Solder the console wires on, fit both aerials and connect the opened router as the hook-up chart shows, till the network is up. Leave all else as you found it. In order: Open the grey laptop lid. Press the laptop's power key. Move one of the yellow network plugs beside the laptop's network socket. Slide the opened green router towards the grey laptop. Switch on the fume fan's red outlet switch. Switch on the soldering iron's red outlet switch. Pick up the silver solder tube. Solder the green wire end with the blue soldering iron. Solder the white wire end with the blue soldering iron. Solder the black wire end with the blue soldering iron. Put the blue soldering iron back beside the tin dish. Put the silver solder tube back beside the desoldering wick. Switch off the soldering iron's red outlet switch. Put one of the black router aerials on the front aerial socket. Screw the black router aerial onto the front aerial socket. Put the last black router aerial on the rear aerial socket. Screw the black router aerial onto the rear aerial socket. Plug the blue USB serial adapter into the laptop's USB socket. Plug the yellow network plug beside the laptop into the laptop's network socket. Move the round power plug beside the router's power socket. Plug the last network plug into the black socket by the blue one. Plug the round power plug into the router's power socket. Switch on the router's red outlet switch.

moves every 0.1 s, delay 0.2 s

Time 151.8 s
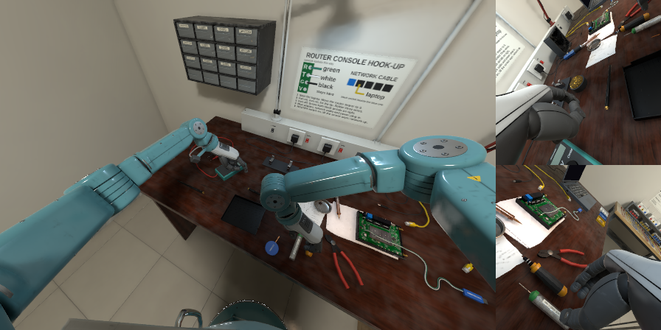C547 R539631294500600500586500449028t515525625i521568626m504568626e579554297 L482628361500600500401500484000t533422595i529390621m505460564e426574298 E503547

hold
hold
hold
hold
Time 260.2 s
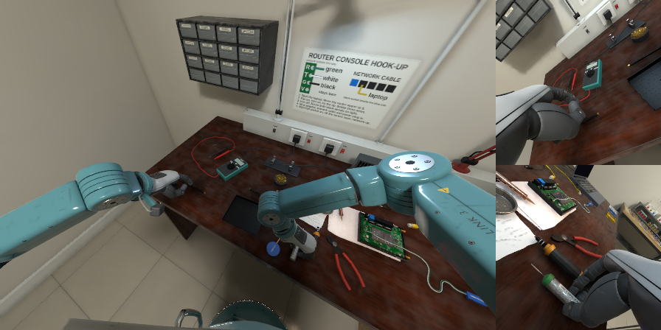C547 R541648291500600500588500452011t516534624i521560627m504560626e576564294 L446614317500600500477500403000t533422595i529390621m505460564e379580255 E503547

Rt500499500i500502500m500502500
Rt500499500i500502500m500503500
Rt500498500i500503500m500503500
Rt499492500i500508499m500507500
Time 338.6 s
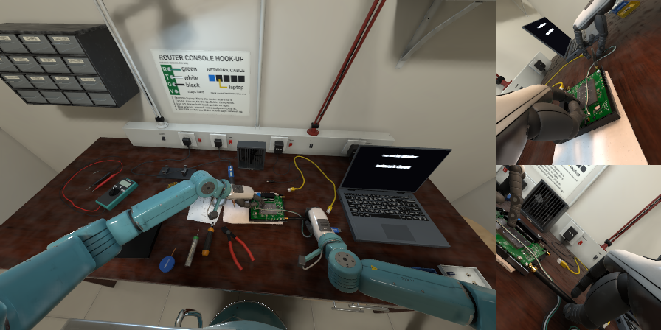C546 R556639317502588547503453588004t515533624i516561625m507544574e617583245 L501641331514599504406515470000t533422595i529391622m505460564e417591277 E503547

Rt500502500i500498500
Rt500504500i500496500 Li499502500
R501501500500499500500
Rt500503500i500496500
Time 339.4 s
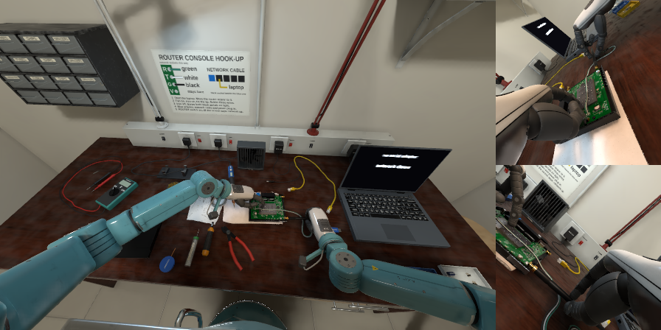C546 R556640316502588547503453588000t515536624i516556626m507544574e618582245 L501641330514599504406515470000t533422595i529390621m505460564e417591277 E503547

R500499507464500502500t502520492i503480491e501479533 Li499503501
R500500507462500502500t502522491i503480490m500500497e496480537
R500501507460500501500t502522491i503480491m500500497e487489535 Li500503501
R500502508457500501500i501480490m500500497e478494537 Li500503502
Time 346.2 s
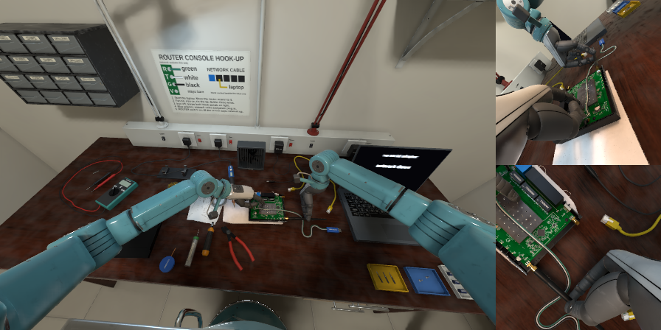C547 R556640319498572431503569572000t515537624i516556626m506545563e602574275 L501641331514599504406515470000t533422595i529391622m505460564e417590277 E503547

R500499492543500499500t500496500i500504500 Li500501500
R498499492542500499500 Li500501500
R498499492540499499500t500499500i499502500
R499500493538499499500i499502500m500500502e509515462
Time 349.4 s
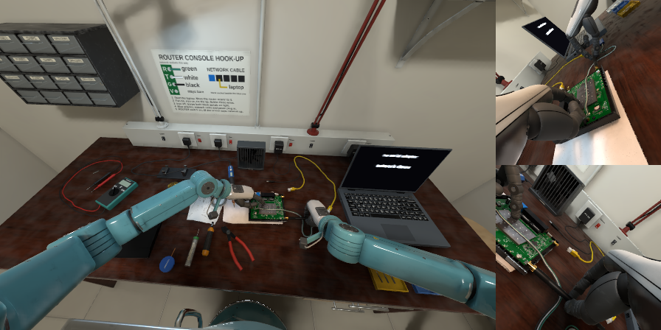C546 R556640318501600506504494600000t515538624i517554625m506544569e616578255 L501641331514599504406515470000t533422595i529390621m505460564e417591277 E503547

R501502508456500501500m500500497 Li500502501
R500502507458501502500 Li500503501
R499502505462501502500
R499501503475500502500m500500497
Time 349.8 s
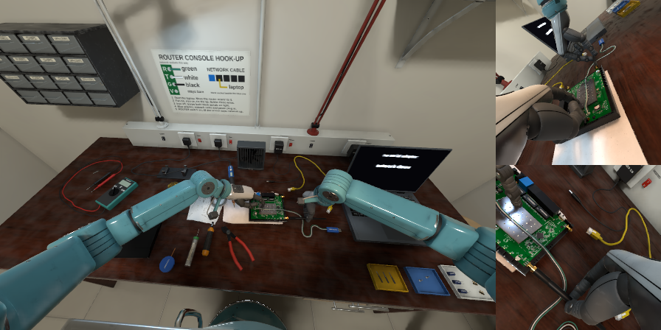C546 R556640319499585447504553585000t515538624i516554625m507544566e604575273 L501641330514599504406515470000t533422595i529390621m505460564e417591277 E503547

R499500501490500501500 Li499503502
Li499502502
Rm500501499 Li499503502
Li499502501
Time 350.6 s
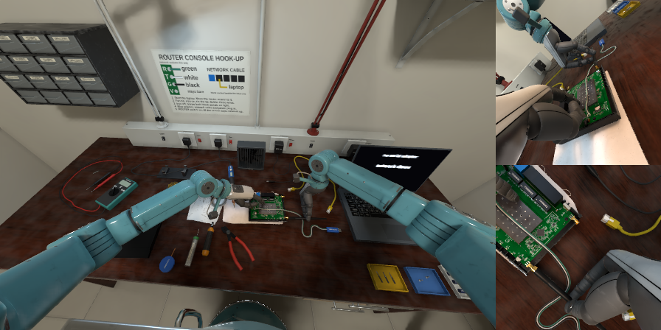C546 R556640319497566425503575566000t515538624i516554625m507545563e596575279 L501641330514599504406515470000t533422595i529391622m505460564e417590277 E503547

R500499499502500500500t500499500i499500500
R499498498515500499500t498499500i495501500
R501498496529500499500t498498500i498501500
R501497494537500499500t499498500i499502499
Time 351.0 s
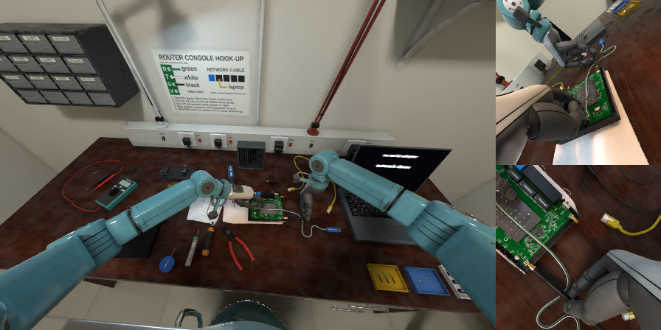C546 R556640319498569427503573568000t516537624i518556626m507545563e599575277 L501641331514599504406515470000t533422595i529391622m505460564e417590277 E503547

R501498492542500498500t499496500i498504499
R499498492543499498500t500496500
R498498492541499499500t500498500
R499500493539499500500i500502500m500500502
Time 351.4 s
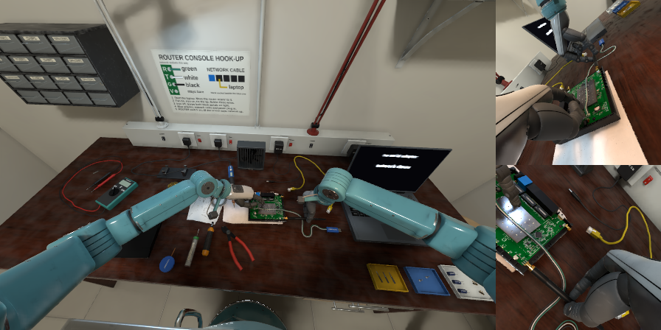C546 R556640318501597475505525597003t515533624i516558625m507545563e614577260 L501641331514599504406515470000t533422595i529391622m505460564e417591277 E503547

R499502493538500499500m500499507e505515463
R499502493537500499500m500499505e499518467 Li500501500
R499502495528499499500m500499508 Li500501500
Li501500500
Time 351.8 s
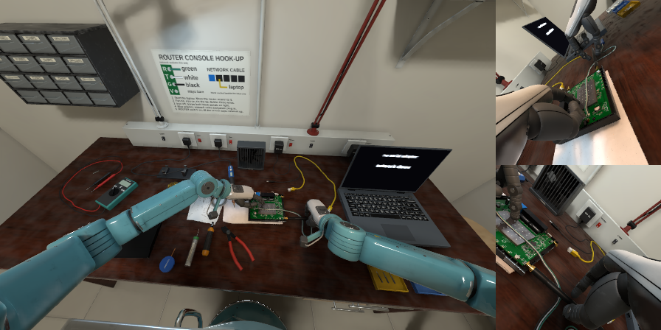C546 R556639317502595530504470595005t515532624i516561625m507544567e617583244 L501641331514599504406515470000t533422595i529391622m505460564e417590277 E503547

Rm499500505 Li501500500
R500501500
hold
Rm500500501
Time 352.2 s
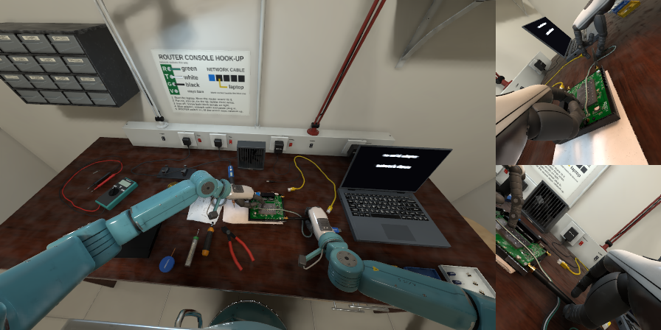C546 R556639317502588547503453588005t515532624i516561625m506543573e617585241 L501641330514599504406515469000t533422595i529390621m505460564e417590277 E503547

Li500501501
hold
Rt501500500
R500501501501500500500
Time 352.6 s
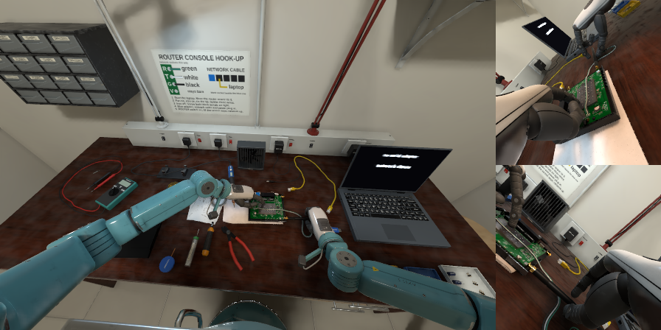C546 R556639317502588547503453588005t515532624i516561625m506543574e617585241 L501641330514599504406515469000t533422595i529390621m505460564e417590277 E503547

hold
hold
R500500500t500502500i500498500
R500501499t500504500i500496500
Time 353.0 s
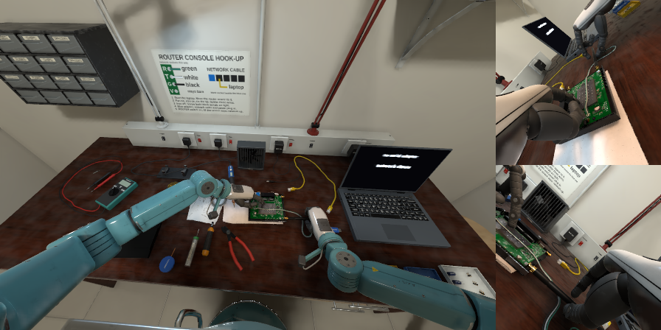C546 R556639317502588547503453588004t515533624i516561625m506543574e617585241 L501641331514599504406515469000t533422595i529390622m505460564e417590277 E503547

Ri500496500
Rt500504500i500495500
Rt500504500i501495500
R500500501497501500500t500499500i501495500
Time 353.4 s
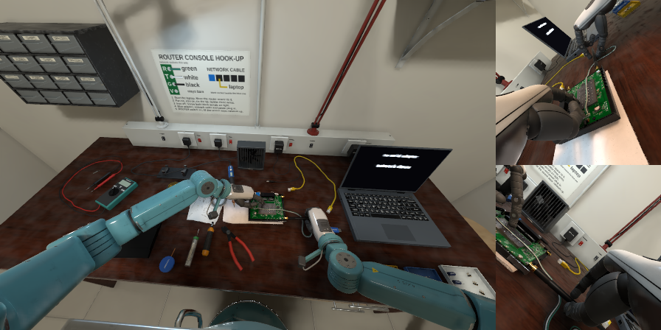C546 R556639316502588547503453588000t515536624i516558625m506543574e617585241 L501641330514599504406515469000t533422595i529390622m505460564e417590277 E503547

R501499504485501500500t500507497i501492497m500500499
R501499506472501501500t502516494i503485493m500500497 Li500500499
R501499507464500502500t503524490i504479489e501481535
R500500507461500502500i504480490m500500497e495482539
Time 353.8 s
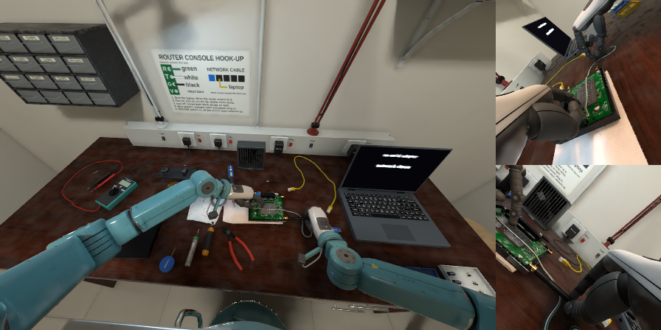C546 R556639317502594535504465594000t515536624i516554626m506543574e617583246 L501641331514599504406515469000t533422595i529390622m505460564e417590277 E503547

R500501507460500502500m500500497e487487539 Li500501501
R500502507458500502500m500500497 Li500500501
R500503507456500502500m500500497 Li499502501
R500502507457500502500
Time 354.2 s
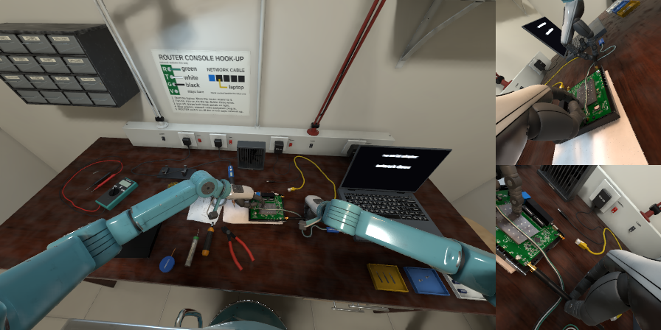C546 R556640318500598480505520598000t516538624i516554625m506544570e612577262 L501641331514599504406515470000t533422595i529389621m505460564e417590277 E503547

R499503506461500502500i504481491m500500497
R499502503472500502500 Li500502501
R499500501487500501500
Rm500500497
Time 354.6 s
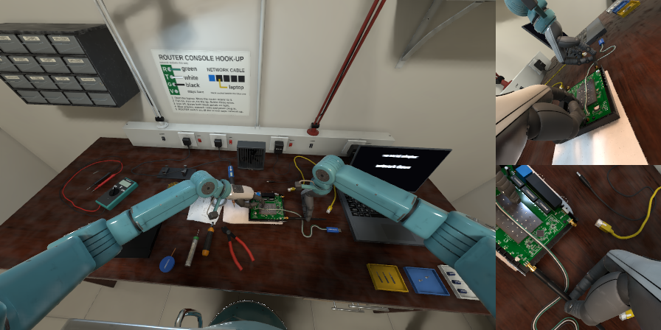C546 R556640319498570429503571570000t515538624i516554625m506544567e596575278 L501641330514599504406515470000t533422595i528390621m505460564e417591277 E503547

Li500502501
hold
Rm500501498
hold
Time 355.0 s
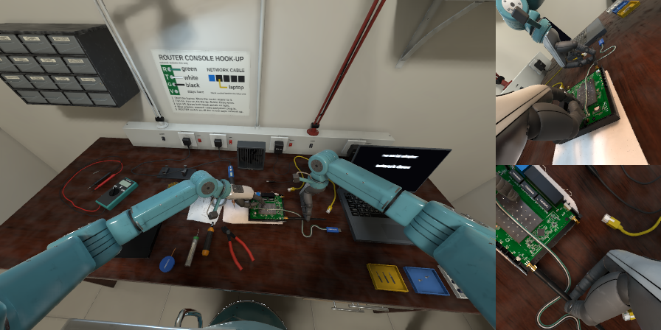C546 R556640319498566425503575566000t515538624i516554625m506544564e595575279 L501641331514599504406515470000t533422595i529390621m505460564e417591277 E503547

Rt502519493i503484493m500501499
Rt501508497i501493497m500500501
R500499499501500500500t500499500i500501500m500499501
R500499498512500499500
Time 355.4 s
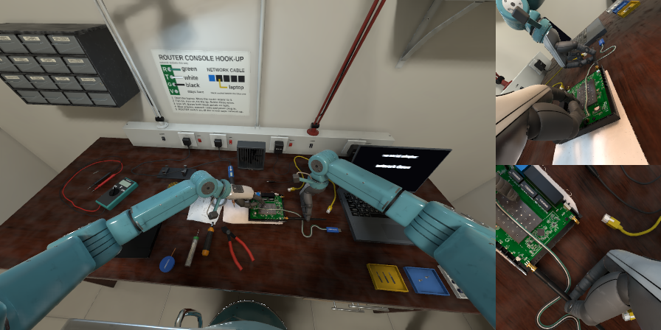C546 R556640319498566425503575566000t515538624i516554625m506545562e595575279 L501641331514599504406515470000t533422595i529390621m505460564e417591277 E503547

R501498496526500499500t500498500i500501500
R501498494536500499500t500498500i500501500
R501498493541500498500t500498500i499502500
R499498492543500498500t500498500
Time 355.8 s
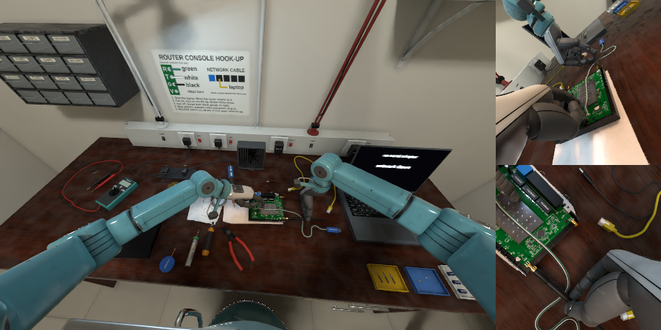C547 R556640318499583444504556582000t515536624i516556625m506544564e607576269 L501641330514599504406515470000t533422595i529390621m505460564e417591277 E503547

R499499492542500499500i500501500
R499500492539499499500
R499501493538499499500e507515463
R500502494538500499500e501517465
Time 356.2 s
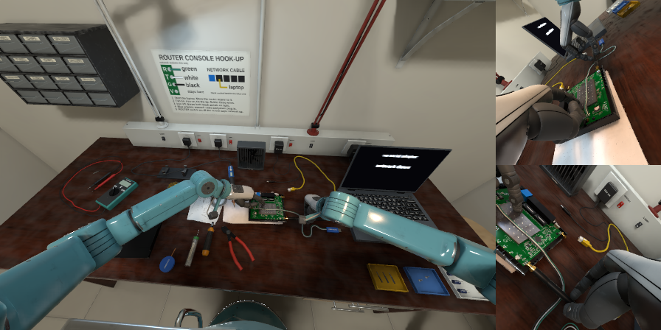C546 R556640318501600501505499600002t515533624i516557625m506544564e617580251 L501641331514599504406515470000t533422595i529390621m505460564e417591277 E503547

R499502494531500499500
R499502496516499499500
hold
Rm500500501 Li500503500
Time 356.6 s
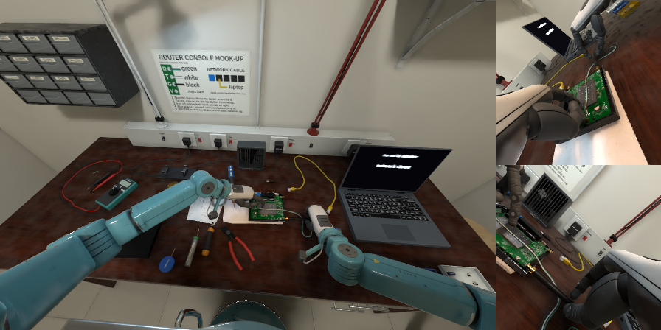C546 R556639316502589546504454589003t515533624i516557625m506544564e616585240 L501641330514599504406515470000t533422595i529390621m505460564e417590277 E503547

Rt500501500
hold
Li500502501
R500501501
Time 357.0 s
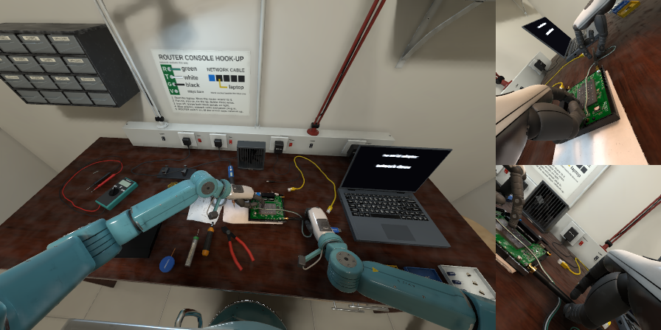C546 R556639317502588547503453588002t515533624i516557625m506544564e616585240 L501641330514599504406515470000t533422595i529390621m505460564e417591277 E503547

Ri500501500
Li500504502
hold
Li500503502
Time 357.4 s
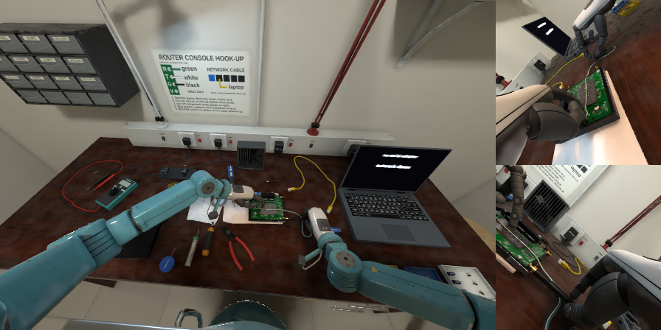C546 R556639317502588547503453588002t515534624i516558625m506544564e616585240 L501641330514599504406515470000t533422595i529390621m505460564e417591277 E503547

hold
hold
Rt501501499 Li500502501
Li500503501
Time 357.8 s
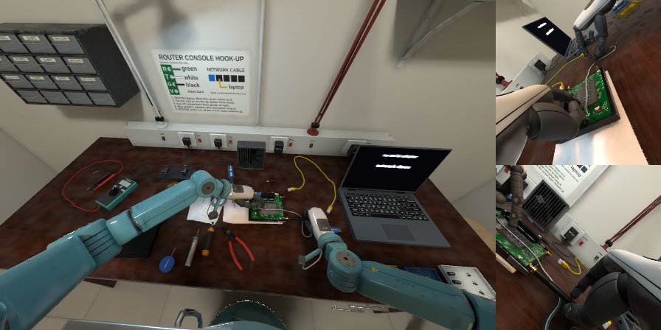C546 R556639317502588547503453588002t515534624i516558625m506544565e616585240 L501641331514599504406515470000t533422595i529390622m505460564e417590277 E503547

hold
Li500503500
Li500501500
hold
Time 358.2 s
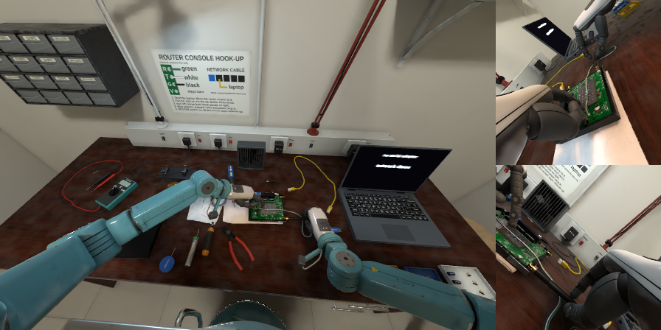C546 R556639317502588547503453588002t516534623i516558625m506544565e616585240 L501641331514599504406515470000t533422595i529391622m505460564e417590277 E503547

Rt500497501m500499510
Ri500497500
R501501500500501500500m500500508 Li499502501
R501501499t500498501
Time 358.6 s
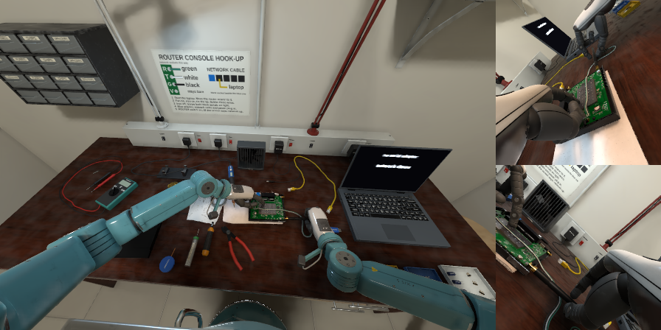C546 R556639317502588547503453588002t515533623i516558625m506543569e616585240 L501641330514599504406515470000t533422595i529390621m505460564e417590277 E503547

Ri500497501
Ri500497501
R500501500499500500500i500495500
R501500503487500501500t500503499i501495497
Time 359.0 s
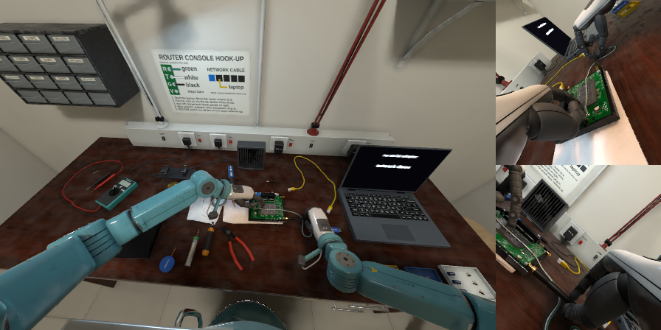C546 R556639317502588547504453588001t516533624i516555626m506543574e616586240 L501641330514599504406515470000t533422595i529390621m505460564e417591277 E503547

R501500506473500501500t500512496i502488494m500500497
R501499508464500501500t501520493i504481490 Li500503500
R501499507462500502500t501522492i504480491m500500497
R500500507461500502500m500500497
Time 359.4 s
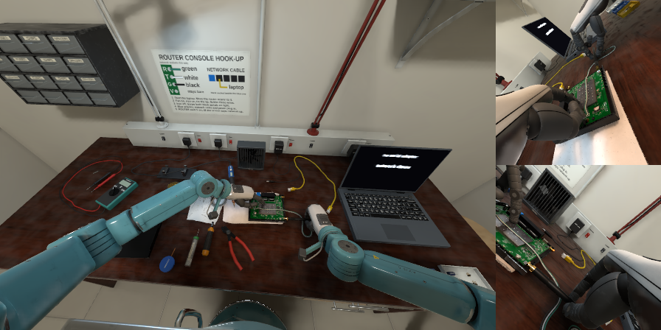C546 R556640317502597523504476597000t516534624i517552625m506544573e617582249 L501641331514599504406515470000t533422595i529390621m505460564e417591277 E503547

R500501508458500502500i504481491m500500497 Li500504501
R500502509455501502500i504480490m500500497 Li500502501
R500502508457501502500m500500497
R500502506461500502500
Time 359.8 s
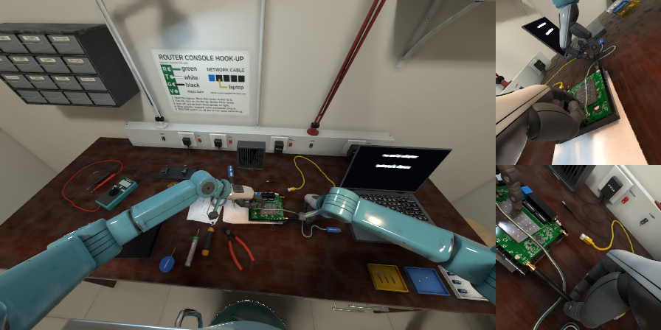C546 R556640318499594466504534594000t516535624i517552625m506544569e609577266 L501641330514599504406515470000t533422595i529390621m505460564e417591277 E503547

R499501503471500502500i504481491m500500497
R499499501486500501500 Li499504502
Rt502521491m500500497 Li499505502
R500500501500500500500
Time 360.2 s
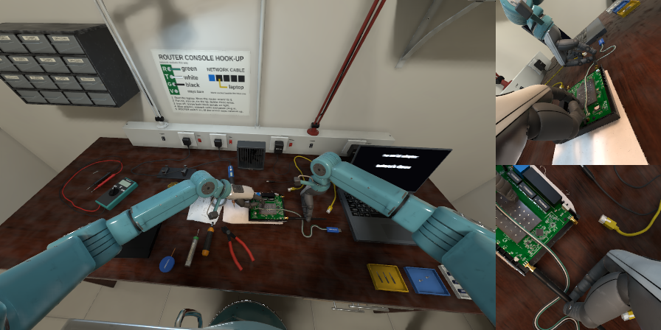C547 R556640318497566425503575566000t516535624i517551625m507544566e596576278 L501641330514599504406515470000t533422595i529390621m505460564e417590277 E503547

Li499503502
Rm500501499
hold
Li500502501
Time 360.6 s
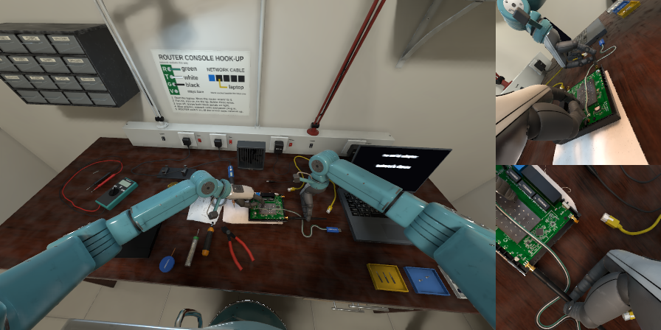C546 R556640319497566425503575566000t516535623i517552625m507544564e595576279 L501641331514599504406515470000t533422595i529391622m505460564e417590277 E503547

R499499500
hold
Li500501500
hold
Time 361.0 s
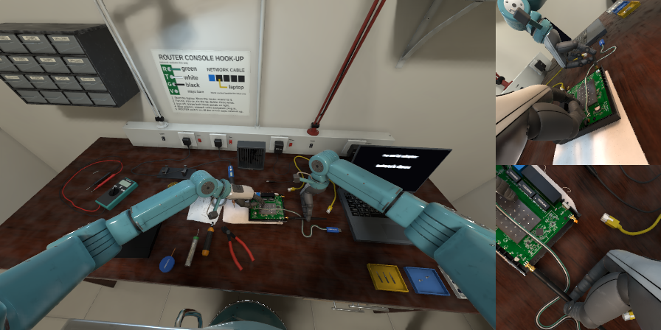C546 R556640319497566425503575566000t516535623i517552625m507545563e596576279 L501640331515599504406515470000t533422595i529391622m505460564e417590277 E503547

hold
Rt502520492i503482491 Li500502500
R499499500t501510497i502491497
R499499499502500500500t500499500i499500500
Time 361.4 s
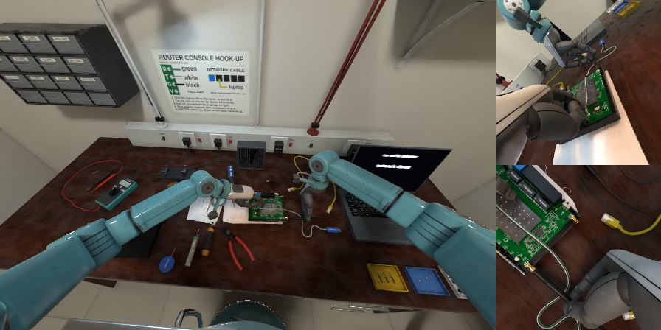C546 R556640319497566425503575566000t516535623i517552625m507545563e596576279 L501641331514599504406515470000t533422595i529390622m505460564e417590277 E503547

R500498498515500499500i499501500
R501498496528500499500t499498500i499501500 Li499502501
R501498493537500498500t500498500i500501499
R500498492542500498500t500497500i500501499
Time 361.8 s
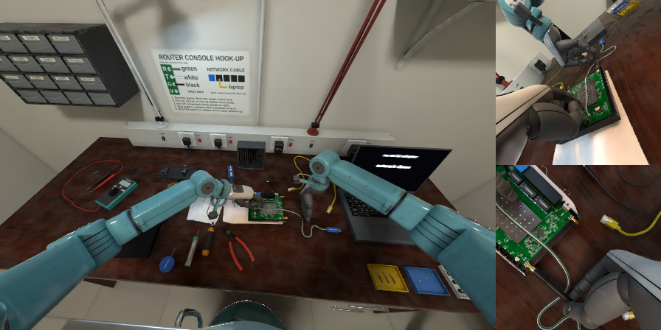C547 R556640318498576435504565576001t516534624i516554626m507545563e603576272 L501641330514599504406515470000t533422595i529391621m505460564e417591277 E503547

R499498492543499499500t500499500i500502499
R499498492541499499500t500501500
R499500493539500499500e512512461
R499501493537500498500i499504500m500499504e505515464 Li500501501
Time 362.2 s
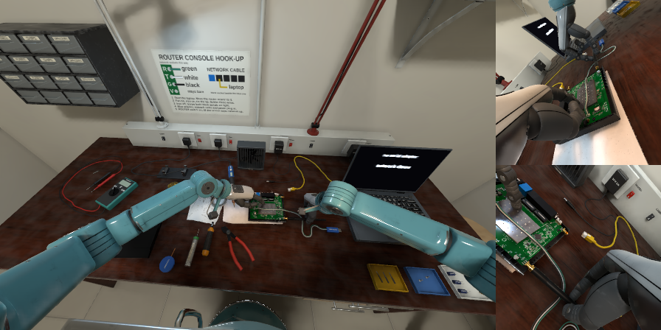C546 R556639318500599490505510599003t516532624i517556625m507545563e616579254 L501641330514599504406515470000t533422595i528391621m505460564e417591277 E503547

R499502494537500498500i499504501e498518465
R499502495528499499500t499500501i499504501m500499508
R499502497513499499500
R500502500m500500505 Li500501500
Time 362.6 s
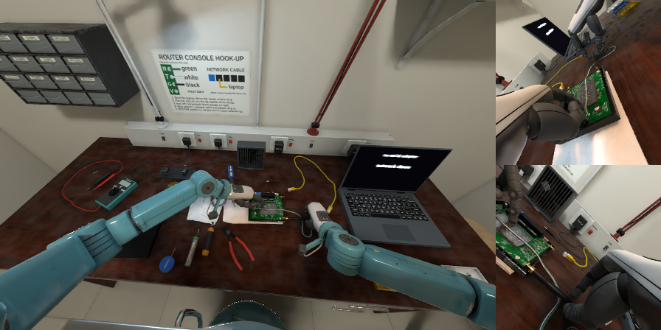C546 R556639317502591541504459591003t516533624i516560625m507544567e616585241 L501641330514599504406515470000t533422595i529390622m505460564e417590277 E503547

hold
Rm500500502
hold
Rt500499500
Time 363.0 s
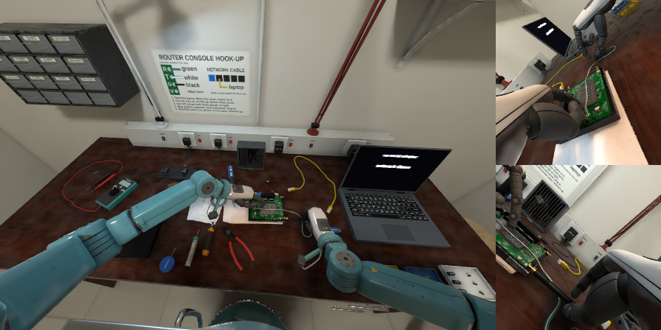C546 R556639317502588547503453588004t515533625i516561625m507543572e616586240 L501641330514599504406515470000t533422595i529390621m505460564e417590277 E503547

R501501500
hold
hold
R501501501 Li501502501
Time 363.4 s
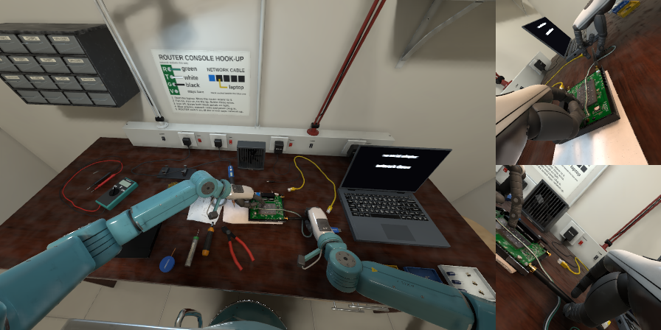C546 R556639317502588547503453588003t515533624i515561625m507543573e616586240 L501641331514599504406515470000t533422595i529390621m505460564e417591277 E503547

hold
Rt499498500
hold
hold
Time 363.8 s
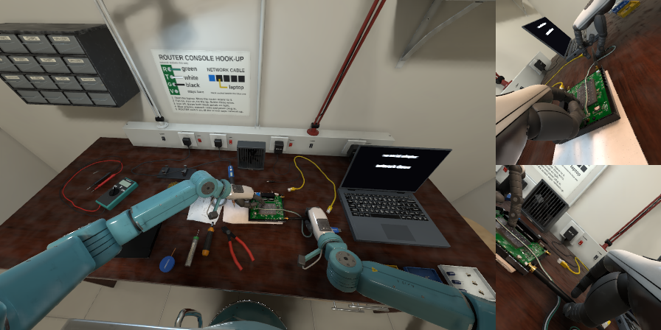C546 R556639317502588547503453588003t516533624i515561625m507543573e616586240 L501641331514599504406515470000t533422595i529390621m505460564e417591277 E503547

R500501500t499498500 Li500502500
hold
Li499502500
Rt499502500i500496500m499500501
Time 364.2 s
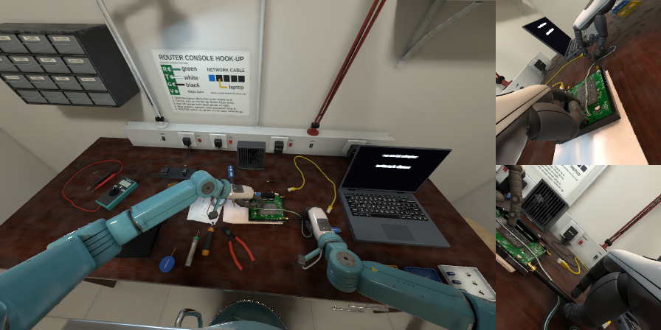C546 R556639317503588547503453588003t516533624i515561625m507543573e616586240 L501641331514599504406515469000t533422595i529390621m505460564e417591277 E503547

Rt500503500i501495500 Li499503501
Rt500503501i501495500
Rt500503501i501495500
Rt500499500 Li500503502
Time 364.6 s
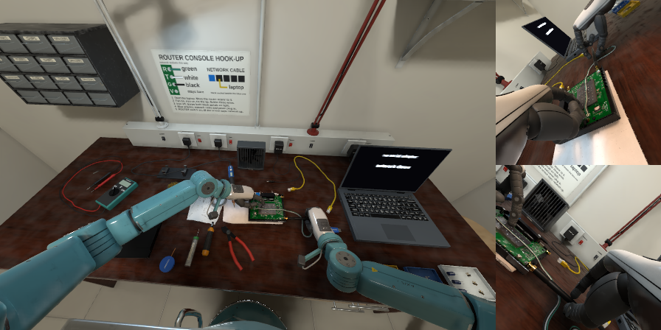C546 R556640317503588547503453588000t515535624i516557626m506543574e616586240 L501641331514599504406515470000t533422595i529390621m505460564e417591277 E503547

Rt501508497i502490496m500500499
R500500501496500500500t502517493i503482492m501500497
R500500504483500501500t503523490i504479489 Li500502501
R501499507470500502500t502522491i503480490m500500497
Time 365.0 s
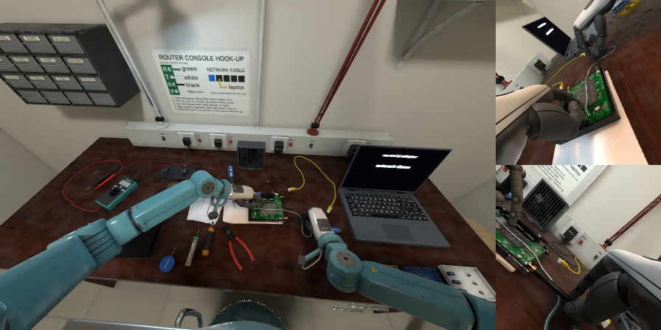C546 R556640317503589546503454589000t515536624i517554625m506543574e616586240 L501641331514599504406515470000t533422595i529391622m505460564e417591277 E503547

R500499507463500502500t502522491i504480490m500500497
R500500507462500501500i504480491m500500497
R500501507460500501500m500500497 Li500501500
R501502508457500502500
